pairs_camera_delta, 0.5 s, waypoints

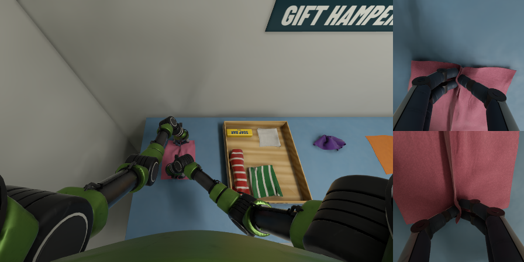R -109 263 972, 9 49 87, 100 -3 -9, 0, tips 0 -7 142, 12 9 145, -12 9 144. L -103 81 1076, -10 49 87, 99 7 8, 0, tips 0 7 142, 12 -9 144, -12 -7 145. Base. Head 0 60. Camera 990, 0 -50 -87

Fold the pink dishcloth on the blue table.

R: position x=+1 y=+2 z=+3 rotation rx=-0.1 ry=+0.4 rz=-0.2 grip=+1 thumb thumb_x=+0 thumb_y=+5 thumb_z=-2 index index_x=+0 index_y=-5 index_z=-1 middle middle_x=+0 middle_y=-5 middle_z=-1 | L: position x=-1 y=+1 z=+2 rotation rx=+0.0 ry=-0.1 rz=+0.0 grip=+1 thumb thumb_x=+0 thumb_y=-5 thumb_z=-2 index index_x=+0 index_y=+5 index_z=-2 middle middle_x=+0 middle_y=+6 middle_z=-2 | base forward=+0 left=+0 turn_left=+0.0 | head pan=-0.1 tilt=+0.0
